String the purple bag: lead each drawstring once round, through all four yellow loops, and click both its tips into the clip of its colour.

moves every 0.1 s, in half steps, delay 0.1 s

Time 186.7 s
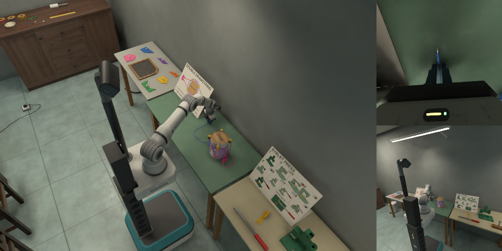C549 R538929631500600500552500415007e498811572

hold
hold
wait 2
R500464486500502500500
R501430471500506500500
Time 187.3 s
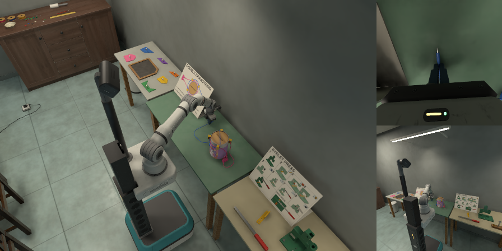C549 R538929630500600499552500415003e498811572

R503406458503516500500
R501412450500526500500
R502418442499538502500
R502424435499550502500
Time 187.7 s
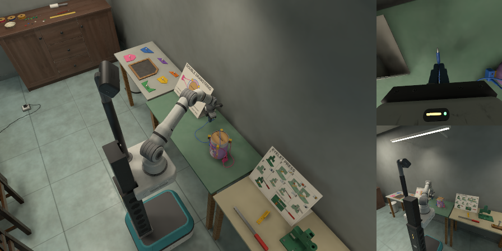C549 R538912622500600500540500408003e498793566

R502428428500562500500
R501428422499572502500
R503428416499580502500
R504426412499582502500
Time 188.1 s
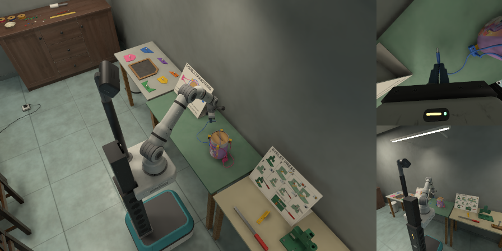C549 R539897607500600501495501400003e497775556

R504430415497578500500
R503434419497572500500
R508440415499562502500
R515442406500548500500
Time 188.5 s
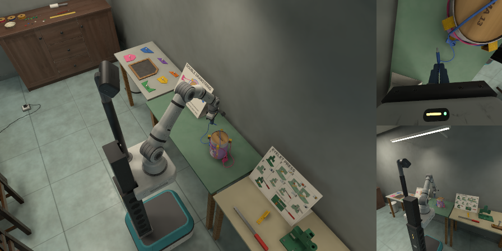C549 R540883590500600500444500417003e494760543

R524452397500522500500
R532466395498496499500
R539486407497468500500
R540498423498450499500
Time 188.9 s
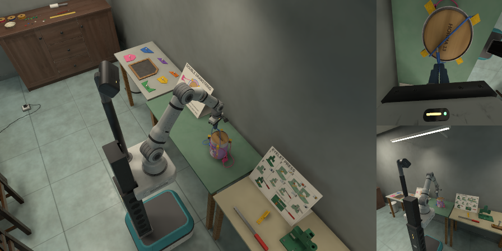C549 R545874569500600501436500424003e492751529

R539506435500442500500
R537508441501440498500
R539508444504440498500
R539508449507440497500
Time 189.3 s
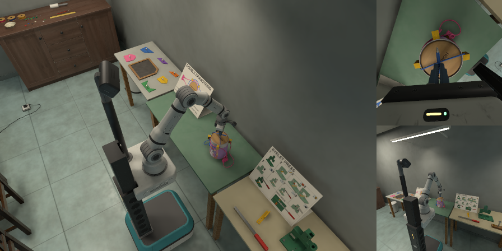C549 R553875556500600501471501404003e496750522

R539508452508442499500
R540508454511442498500
R541508456514442500500
R542508458515442503500
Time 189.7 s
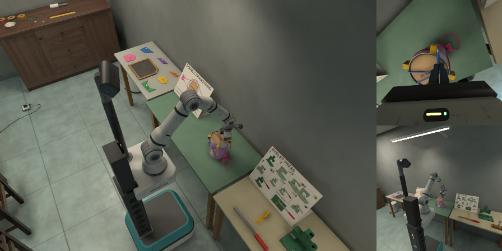C549 R561877546499600509512509401003e501752516

R541508460514442505500
R539508462514442505500
R539508462514442508500
R537508462513444509500
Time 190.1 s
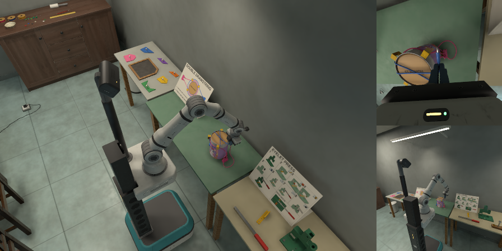C549 R570879538490598517550520416003e510756510

R528512468514444512500
R513516478512444514500
R493522493513444516500
R477526505513446519500
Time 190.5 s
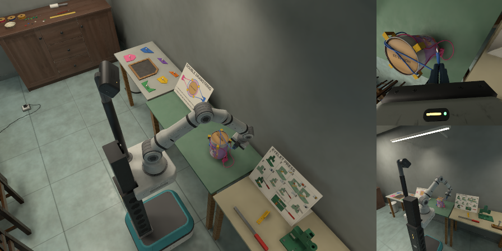C549 R575881532473594519576533444003e519765506

R464530516511446523500
R461528517509450521500
R474518509505468513500
R490506503503488507500
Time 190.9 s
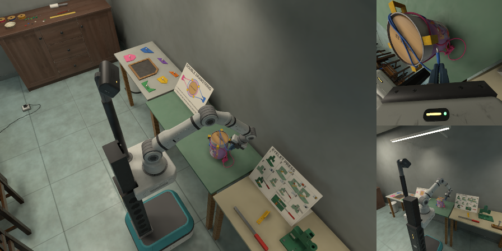C549 R568887535454588513585548476003e525775510

hold
hold
R500500500
hold
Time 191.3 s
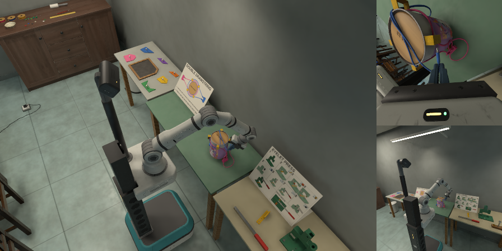C549 R567887535452587512584549478003e526776510

hold
hold
hold
hold
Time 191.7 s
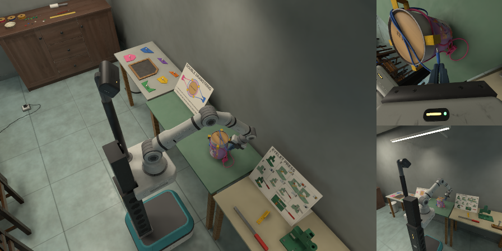C549 R567887535452587512584549478003e526776510

hold
hold
hold
hold
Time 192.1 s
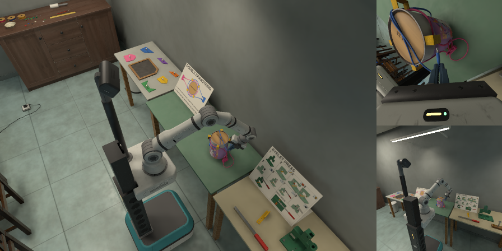C549 R567887535452587512584549478003e526776510

hold
hold
hold
hold
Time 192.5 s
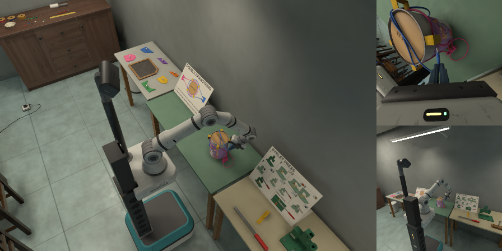C549 R567887535452587512584549478003e526776510

hold
hold
hold
hold
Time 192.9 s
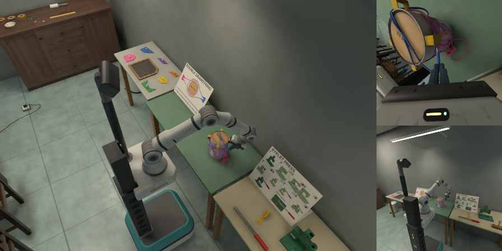C549 R567887535452587512584549478003e526776510

hold
hold
hold
hold
